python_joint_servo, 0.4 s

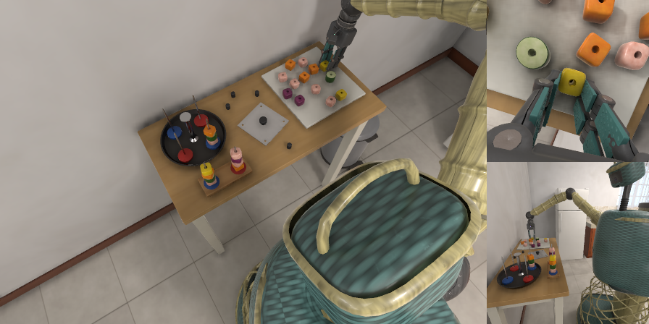R joints 132 27 22 84 -27 -62 78, 828 -284 38, -9 20 -98, 91 41 -1, 30. Torso joints 468. Base. Camera 50 148 905, 44 -3 -90, -19 -98 -6
arm.servo_j([2.309, 0.479, 0.384, 1.474, -0.466, -1.074, 1.366])
arm.gripper.move(0.030)
torso.move(0.468)
base.move(0.000, 0.000, 0.000)

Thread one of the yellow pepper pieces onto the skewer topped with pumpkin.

arm.servo_j([2.376, 0.464, 0.403, 1.498, -0.453, -1.120, 1.407])
arm.gripper.move(0.028)
